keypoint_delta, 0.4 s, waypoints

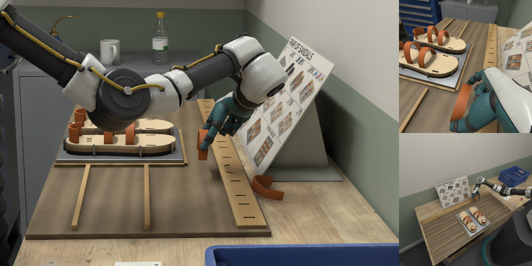R 22 433 1395, -52 85 -5, -2 5 100, 54, tips 15 0 125, 15 93 126, 7 45 62, -10 43 56, -22 42 51. Base. Camera 525, 1 29 96, 100 -3 0

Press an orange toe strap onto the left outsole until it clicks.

R419474644508507516506502486t500518501i501483500m500500500r500500500l500500500 B500500500
